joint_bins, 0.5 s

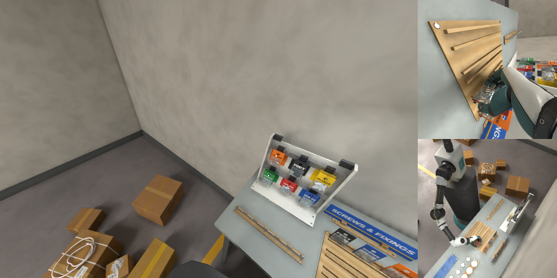R joints -5 51 53 -69 59 20, 389 -517 33, 62 -18 -77, 7 98 -17, 45, tips 15 16 124, 21 75 125, 4 78 125, -12 73 121, -28 74 109. Torso joints 439. Base. Camera 69 31 751, 72 35 -60, 43 -90 0

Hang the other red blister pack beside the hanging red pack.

116 140 154 133 120 147 67 128 133 128 128 124 128 129 125 128 128 128 128 128 126 128 128 128 128 128
